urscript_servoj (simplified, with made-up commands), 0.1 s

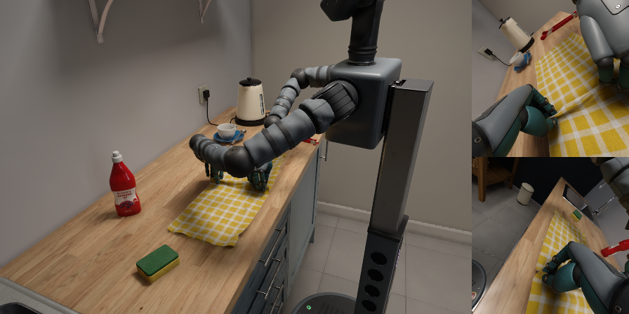R joints 82 9 -115 101 70 -28 7, 302 132 26, 0 2 -100, -6 100 2, 0, tips 16 35 125, 22 49 125, 8 50 127, -13 49 122, -28 49 109. L joints 51 49 -63 82 96 -56 -54, 469 166 24, 0 -2 -100, -33 94 -2, 0, tips 14 -35 124, 21 -49 125, 2 -49 126, -13 -47 122, -28 -49 109. Torso joints 845. Camera -202 962 639, 53 -72 -45, -82 -58 -4
right: servoj([1.4247, 0.1561, -2.0106, 1.7597, 1.2264, -0.4847, 0.1270])
right: rq_move(255)
right: set_thumb([0.016, 0.035, 0.125])
right: set_index([0.022, 0.049, 0.125])
right: set_middle([0.008, 0.050, 0.127])
right: set_ring([-0.013, 0.049, 0.122])
right: set_little([-0.028, 0.049, 0.109])
left: servoj([0.8821, 0.8495, -1.0999, 1.4236, 1.6796, -0.9772, -0.9396])
left: rq_move(255)
left: set_thumb([0.014, -0.035, 0.124])
left: set_index([0.021, -0.049, 0.125])
left: set_middle([0.002, -0.049, 0.126])
left: set_ring([-0.013, -0.047, 0.122])
left: set_little([-0.028, -0.049, 0.109])
set_torso([0.845])

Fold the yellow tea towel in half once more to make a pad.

right: servoj([1.5014, 0.1823, -1.9654, 1.8373, 1.2872, -0.5338, 0.1425])
right: rq_move(253)
right: set_thumb([0.020, 0.072, 0.106])
right: set_index([0.019, 0.029, 0.115])
right: set_middle([0.005, 0.037, 0.120])
right: set_ring([-0.013, 0.047, 0.121])
left: servoj([0.9368, 0.8864, -1.0784, 1.4937, 1.6800, -1.0366, -0.8666])
left: set_thumb([0.019, -0.070, 0.107])
left: set_index([0.019, -0.028, 0.114])
left: set_middle([0.005, -0.038, 0.120])
left: set_ring([-0.013, -0.048, 0.122])
